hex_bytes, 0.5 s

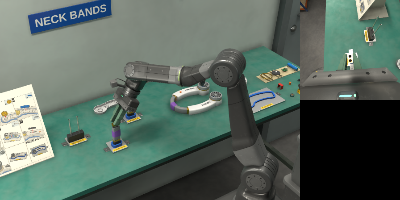R -141 1040 1364, -47 84 -28, -51 1 86, 17. Base. Camera 1974, 0 57 82, 100 0 0

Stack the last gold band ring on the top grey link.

7D2808856800800800B0E800800800
